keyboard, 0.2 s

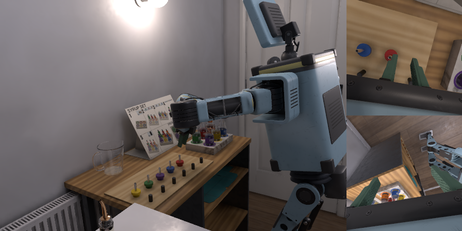R 569 374 1737, -19 97 -17, 68 0 -73, 110. L 17 496 1318, -26 95 20, 57 -2 82, 29. Base. Camera 1470, -1 26 97, 100 5 0

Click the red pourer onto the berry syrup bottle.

L> a11 f12 s21
